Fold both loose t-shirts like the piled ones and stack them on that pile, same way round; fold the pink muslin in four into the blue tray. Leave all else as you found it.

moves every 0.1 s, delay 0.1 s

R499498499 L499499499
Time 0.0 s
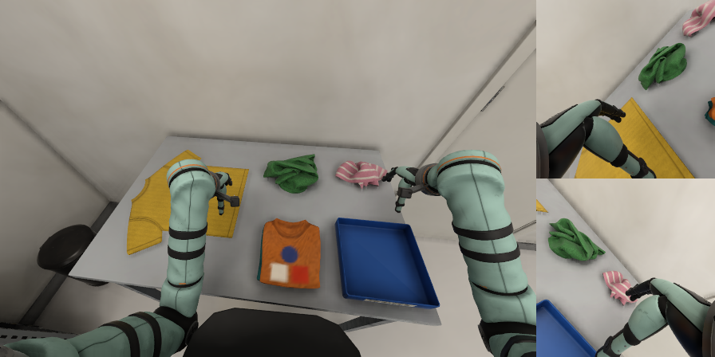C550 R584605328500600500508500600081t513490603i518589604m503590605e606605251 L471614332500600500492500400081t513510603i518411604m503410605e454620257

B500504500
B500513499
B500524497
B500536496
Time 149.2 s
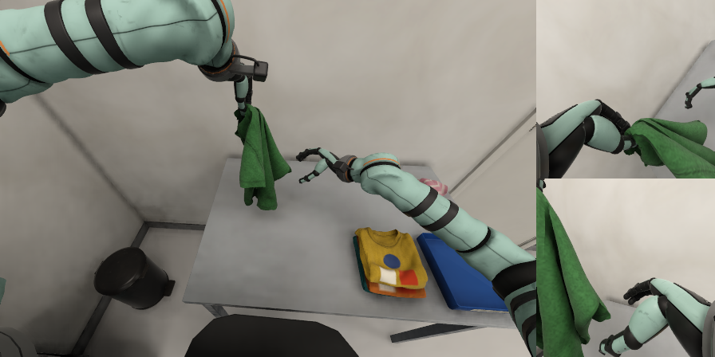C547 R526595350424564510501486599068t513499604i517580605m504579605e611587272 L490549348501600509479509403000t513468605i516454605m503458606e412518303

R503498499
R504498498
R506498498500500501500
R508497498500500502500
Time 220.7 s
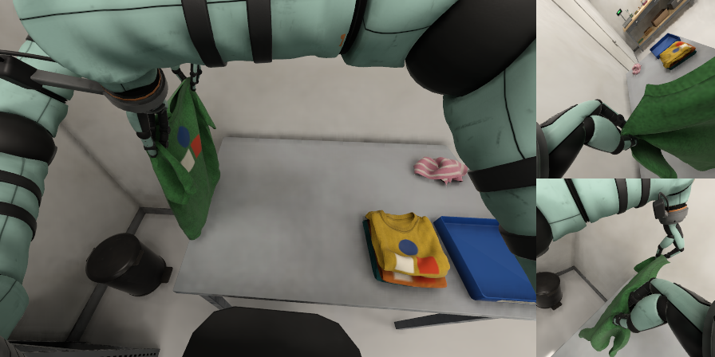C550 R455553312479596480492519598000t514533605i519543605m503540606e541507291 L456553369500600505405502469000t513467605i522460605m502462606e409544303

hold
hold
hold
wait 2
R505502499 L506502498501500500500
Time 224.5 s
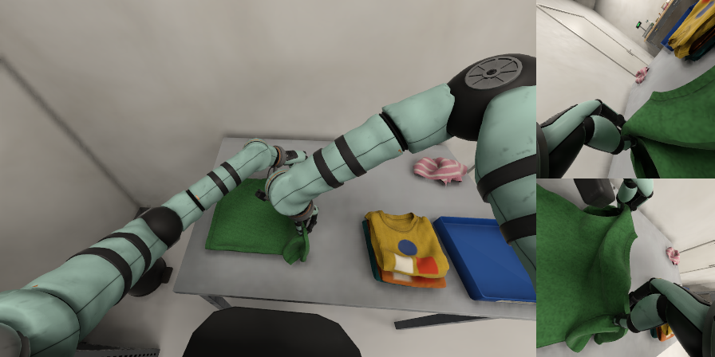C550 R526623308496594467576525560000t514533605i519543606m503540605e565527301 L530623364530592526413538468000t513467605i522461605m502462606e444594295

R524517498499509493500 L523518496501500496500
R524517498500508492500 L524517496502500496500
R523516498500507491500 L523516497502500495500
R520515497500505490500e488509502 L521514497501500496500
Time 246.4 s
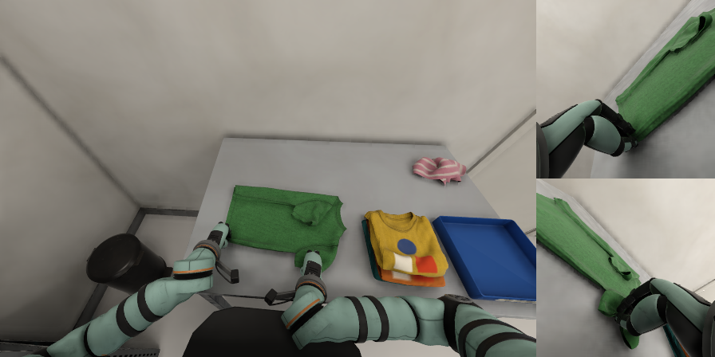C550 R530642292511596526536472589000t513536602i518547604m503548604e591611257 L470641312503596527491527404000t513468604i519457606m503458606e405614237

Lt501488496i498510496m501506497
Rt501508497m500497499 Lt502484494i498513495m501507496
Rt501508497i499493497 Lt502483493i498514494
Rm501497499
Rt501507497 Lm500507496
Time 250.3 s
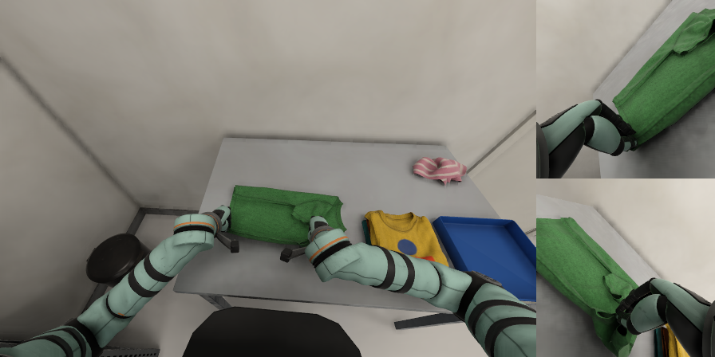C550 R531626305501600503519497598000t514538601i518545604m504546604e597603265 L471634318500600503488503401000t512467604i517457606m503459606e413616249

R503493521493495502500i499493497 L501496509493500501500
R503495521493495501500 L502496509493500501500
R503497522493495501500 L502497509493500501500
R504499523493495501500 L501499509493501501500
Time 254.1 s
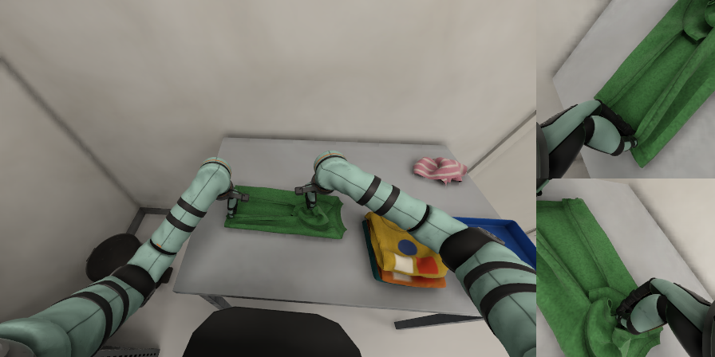C550 R535632332502593464493536593000t514538601i517545604m504546604e595589280 L473638330494591458488458410000t512467604i517457606m503459606e430613272

R497490475509502501500
R497492477508502501500
R498494483505501500500
R499498496499500500500
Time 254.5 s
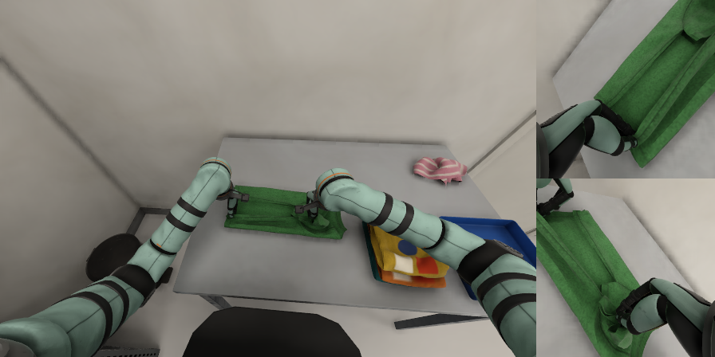C550 R534629322501597477496523597000t514538601i517545604m504546604e600591275 L473638330494591458488458410000t512467604i517457606m503459606e430613272

R500503509494499500500
R501507517490497499500
R502509520488496499500
R502509517490497499500
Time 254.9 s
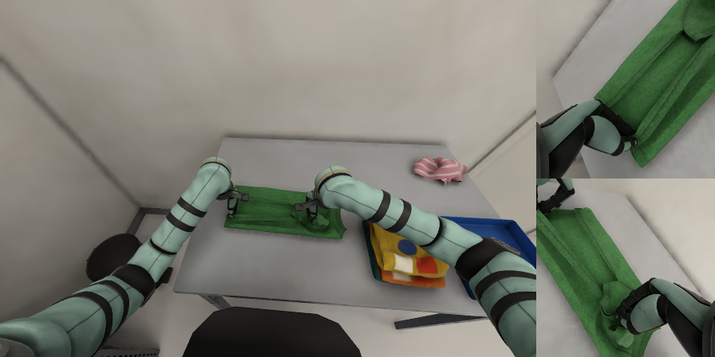C550 R534631324502595470494531595000t514538601i517545604m504546604e598590277 L473638330493591458488458410000t512467604i517457606m503459606e430613272

R502508512493498499500
R502506508495498500500
R500504505497499500500
R500502502
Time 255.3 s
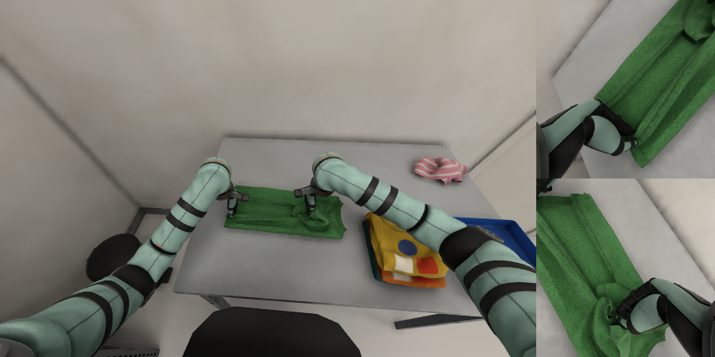C550 R535635330504590457490543590000t514538601i517545604m504546604e594588281 L473638330493591458488458410000t512467604i517457606m503459606e430613272

hold
hold
hold
R500498500502500500500t500505498i500495498m500499499 L500498500502500499500t502486495i499511496m500505497
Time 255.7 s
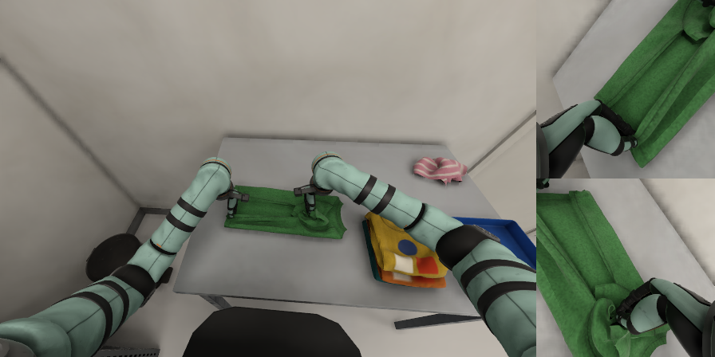C550 R535636331505590456491544589000t514538601i517545604m504546604e593589282 L473638330493591458488458410000t512467604i517457606m503459606e430613272

R500498501505500501500t500495501i500503500m500505501 L500498501503500499500t501497498i500499499m500495499
R501499502506500501500t499484503i500512501m500512501 L500498501505500500500t501510500i501487500m500486500
R501499503507500501500t499481503i500514501m500513501 L500498501507500499500t501514501i501484500m501483500
R501499504510500501500 L500498502509500498500t501515501i501484500m501486500
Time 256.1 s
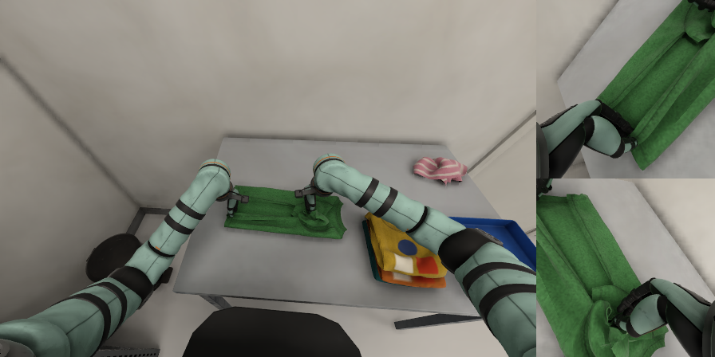C550 R535636332504593463490537592011t513530603i517552605m504553605e594589280 L473638331494593464488463408008t513471604i517451606m503450606e429613271

R501499504512500501500 L500499502511500499500t500508500i500492499
R501499505513500501500i500502500 L501499503512500499500
R501499506513500501500 L501498504513500498500m500499500
R502499508513500501500 L501499506513500498500
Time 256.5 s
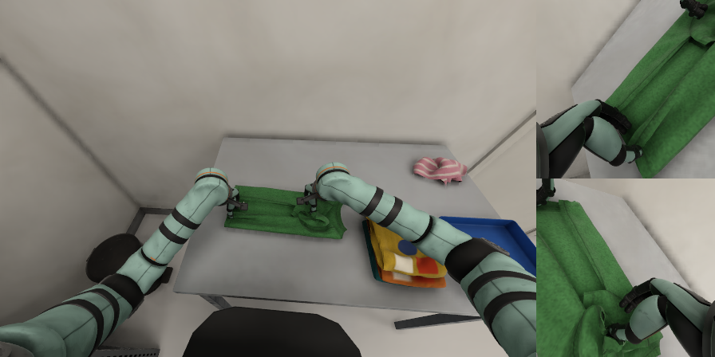C550 R535636336502598480490520597028t513519605i518560605m504560605e596592277 L473638333496598480487479403030t513482604i517439605m504440605e425614267

R502500510512500501500 L501499508512500498500i500500501
R502500511510500501500 L501499509510500498500
R503499512508500501500 L501497511509501499500
R502498512505500501500 L501495510506501499500
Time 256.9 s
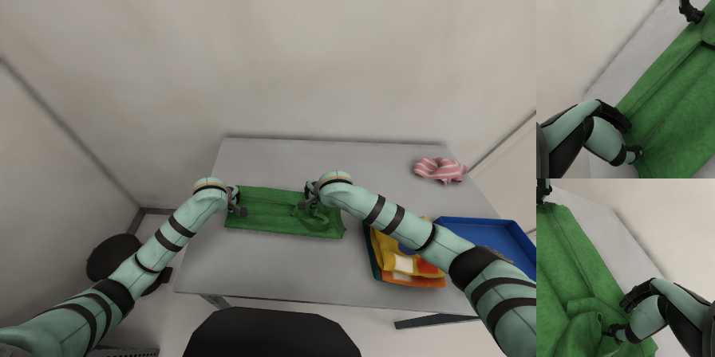C550 R536636341500600496489504599029t513519605i518560605m504560605e598594274 L474638338499600496487496401030t513482604i517439606m504440605e421614265

R501497511503499500500 L502493508502502499500
R501494510501498500500 L501489507500505500500
R501491509500498500500 L501485507500507500500
R501489505500497500500 L500484507500508500500
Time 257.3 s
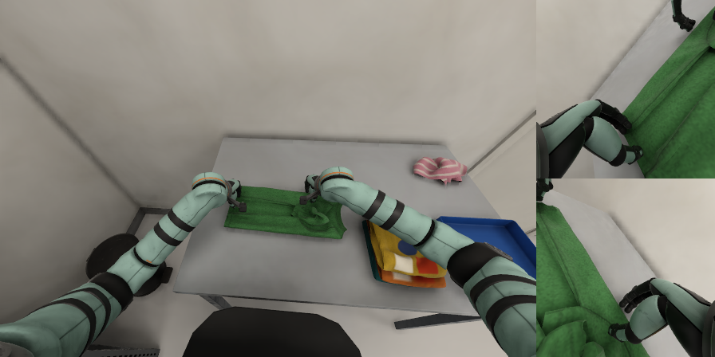C550 R537635346500600500487500599029t513519605i518560605m504560605e597593275 L474635342499600500481500402030t513482604i517439606m504440605e420612268

R501487501501495500500 L498484508500509500500
R501483498501492500500 L495483509500511499500
R501479496500489500500 L491483509500513499500
R501475493500487500500 L488484509500515500500
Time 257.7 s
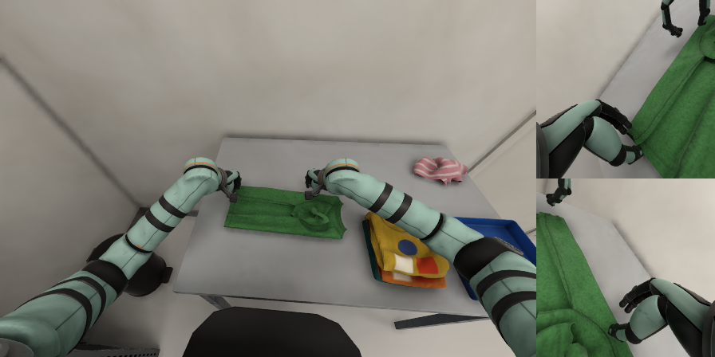C550 R537629347500600501478500597029t513519605i518560605m504560605e599590277 L473628346500600500466500406030t513482604i517439606m504440605e417608273

R501474492500486500500 L487484509500515500500
R500483494499491501500 L492489505500509500500
R500493497
R501498499500499500500 L500498500
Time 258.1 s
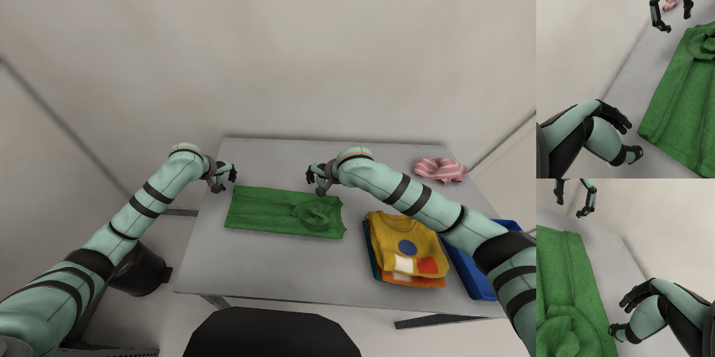C550 R538621345500600500463500593029t513519605i518560605m504560605e605584277 L469623349499600500450500413030t513482604i517439606m504440605e411602277

hold
hold
R500499494500504500500t500498500i500502500m500502500
R501500489500507500500
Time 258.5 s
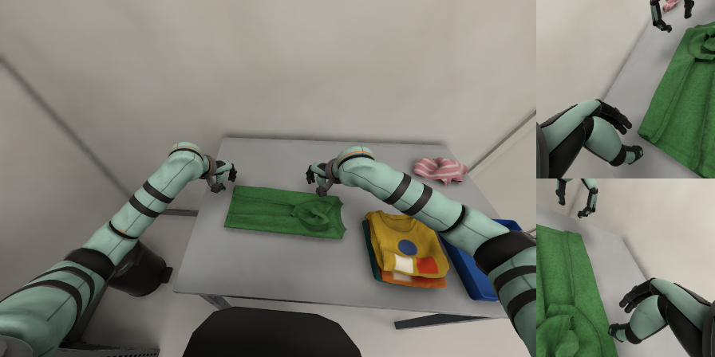C550 R538621345500600500463500593029t513519605i518560605m504560605e605584277 L469623350499600500451500413030t513482604i517439606m504440605e411602277

R501502486500510500500
R502505484500513500500
R502510483500515500500
R501513484500515500500
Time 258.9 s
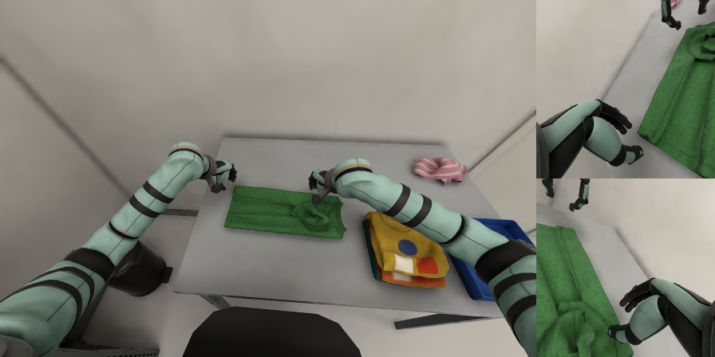C550 R538623339500600500480500598032t512517605i518562605m504562605e605587274 L469623350499600500451500413030t513482604i517439606m504440605e411602277

R500514486500515500500
R500516489500514499500
R500517492500512499500
R500517494500510500500
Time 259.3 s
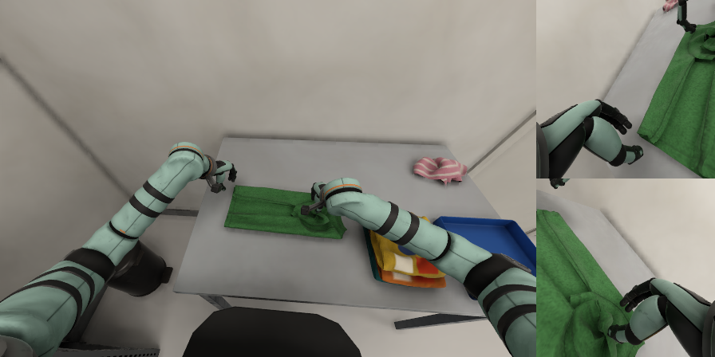C550 R539631333500600500502500600032t512517605i518562605m504562605e602594270 L469623350499600500451500413030t513482604i517439606m504440605e411602277

R500515495500507500500
R500511497500505500500
R500505498
R500500499
